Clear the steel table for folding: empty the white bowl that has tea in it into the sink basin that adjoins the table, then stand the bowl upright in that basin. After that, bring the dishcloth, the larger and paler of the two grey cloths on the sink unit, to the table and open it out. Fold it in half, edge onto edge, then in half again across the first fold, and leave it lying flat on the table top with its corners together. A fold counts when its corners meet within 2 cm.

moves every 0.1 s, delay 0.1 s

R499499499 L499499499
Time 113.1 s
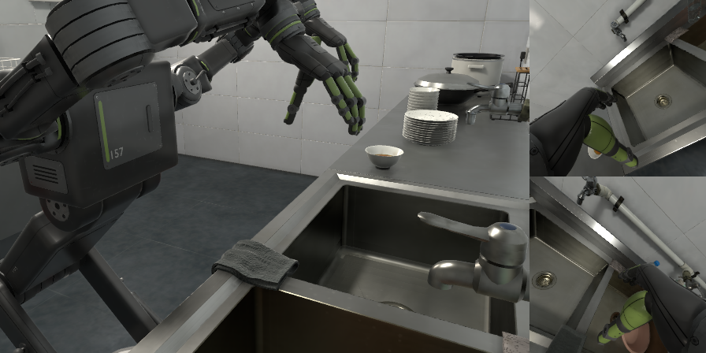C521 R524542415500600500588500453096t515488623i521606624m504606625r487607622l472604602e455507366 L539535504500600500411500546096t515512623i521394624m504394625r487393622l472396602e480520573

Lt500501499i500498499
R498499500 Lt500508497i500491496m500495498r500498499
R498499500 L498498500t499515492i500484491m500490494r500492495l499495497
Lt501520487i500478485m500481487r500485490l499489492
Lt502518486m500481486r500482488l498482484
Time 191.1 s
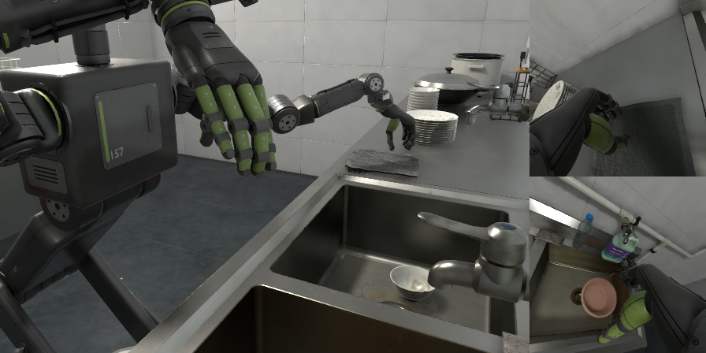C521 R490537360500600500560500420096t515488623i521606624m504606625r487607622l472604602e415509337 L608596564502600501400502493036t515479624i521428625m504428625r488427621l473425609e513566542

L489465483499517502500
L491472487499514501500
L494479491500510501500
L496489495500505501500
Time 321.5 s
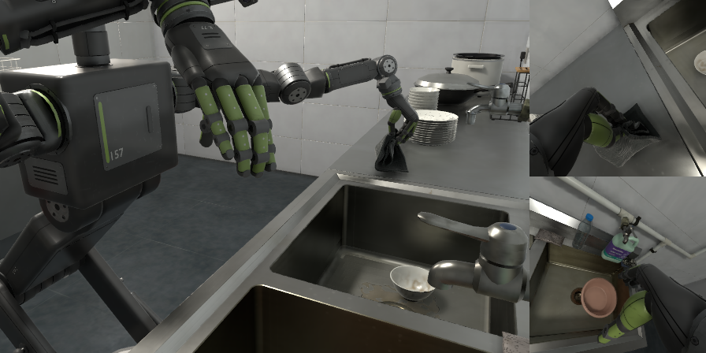C521 R490537360500600501560500420096t515488623i521606624m504606625r487607622l472604602e415509337 L601591555480598507407479528002t510466624i522451625m504447628r487452622l473451610e519547538

L493510493499498500500
L494508493
L496504496500499500500
hold
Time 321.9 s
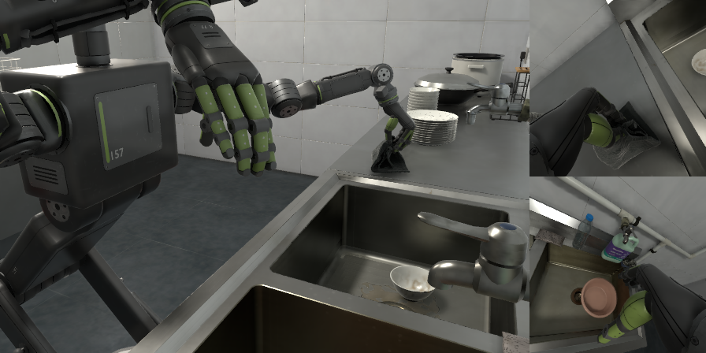C521 R490536360500600500560500420096t515488623i521606624m504606625r487607622l472604602e415509337 L599596552480598506406479526002t510466624i522451625m504447628r487452622l473451610e514556544

hold
hold
L502502499500499498500
L506505499499497497500
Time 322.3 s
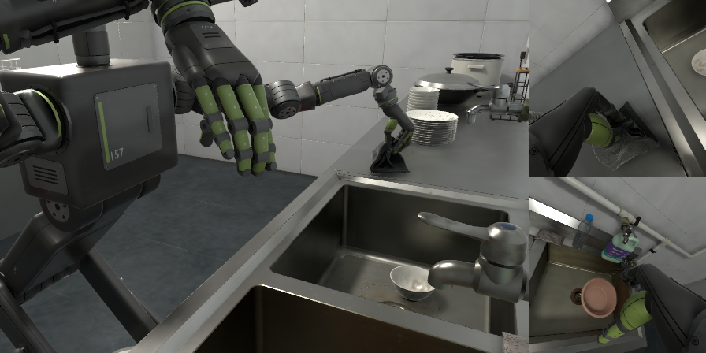C521 R490537360500600500560500420096t515488623i521606624m504606625r487607622l472604602e415509337 L599597552480598505406479526002t510466624i522451625m504447628r487452622l473451610e514557544

L507507500499496497500
L507508500499496496500
L506509499500497496500
L505509499500497497500
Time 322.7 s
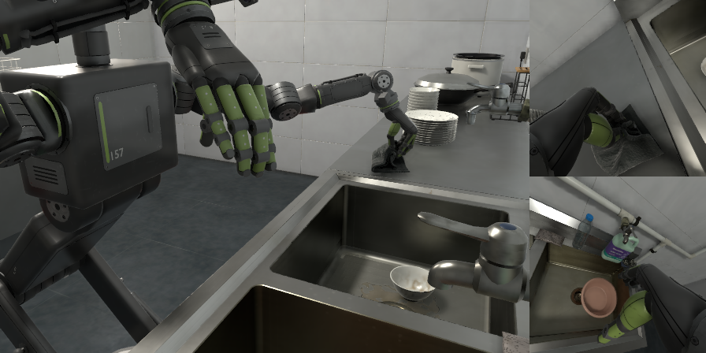C521 R490537360500600500560500420096t515488623i521606624m504606625r487607622l472604602e415509337 L602600552484599503404484521002t510466624i522451625m504447628r487452622l473451610e514558544

L504509500500498498500
L502508500500498498500
L501504499
L499500500
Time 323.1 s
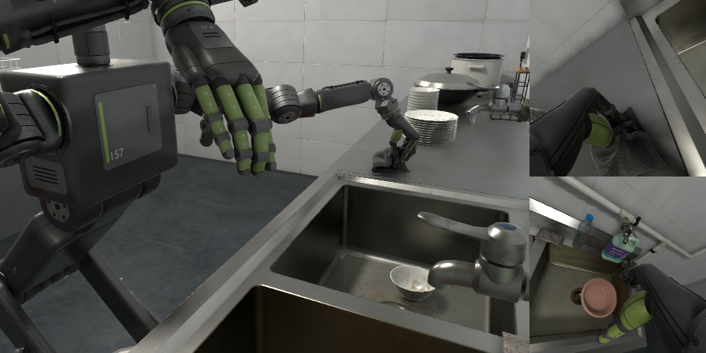C521 R490537360500600500560500420096t515488623i521606624m504606625r487607622l472604602e415509337 L605605552488599503402487518002t510466624i522451625m504447628r487452622l473451610e514560543

hold
hold
L501495498499499498500
L503492496499498497500
